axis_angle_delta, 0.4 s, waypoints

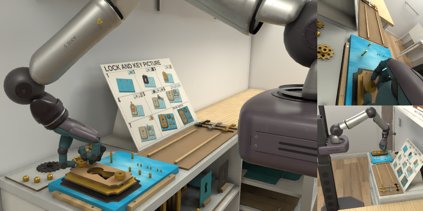R 527 116 45, 0 1 -100, -46 -89 -1, 18, tips 17 23 106, 17 70 108, 6 44 74, -10 41 64, -21 39 58. Base. Camera 7 582 346, 53 -82 -22, -84 -55 0

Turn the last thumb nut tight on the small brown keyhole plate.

position: 0.1 -0.2 0.1; rotation: -0.01 0.00 1.00 63.3; gripper: 1.8; thumb: 0.0 0.0 0.0; index: 0.0 0.0 0.0; middle: 0.0 0.0 0.0; ring: 0.0 -0.1 0.1; little: 0.0 0.0 0.1
base: 0.0 0.0 0.0
